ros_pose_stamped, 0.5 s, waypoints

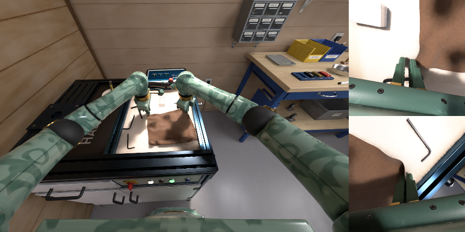R 593 -67 920, 18 -10 -98, 83 -52 21, 2. L 588 146 921, 19 0 -98, -98 3 -19, 9. Base. Head 0 49. Camera 139 0 1388, 66 0 -75, 0 -100 0
right_pose: {position: {x: 0.5933, y: -0.0673, z: 0.9196}, orientation: {x: 0.869, y: 0.483, z: 0.056, w: 0.091}}
right_gripper: {position: 0.0018}
left_pose: {position: {x: 0.5879, y: 0.1461, z: 0.9212}, orientation: {x: -0.695, y: 0.712, z: -0.066, w: 0.071}}
left_gripper: {position: 0.0094}
base: {forward: 0.0000, left: 0.0000, turn_left: 0.000}
head: {pan: 0.000, tilt: 0.850}

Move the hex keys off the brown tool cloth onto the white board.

right_pose: {position: {x: 0.5932, y: -0.0675, z: 0.9197}, orientation: {x: 0.869, y: 0.483, z: 0.056, w: 0.091}}
right_gripper: {position: 0.0045}
left_pose: {position: {x: 0.5699, y: 0.1414, z: 0.9294}, orientation: {x: -0.698, y: 0.716, z: -0.012, w: 0.016}}
left_gripper: {position: 0.0400}
base: {forward: 0.0002, left: -0.0001, turn_left: 0.000}
head: {pan: 0.002, tilt: 0.851}
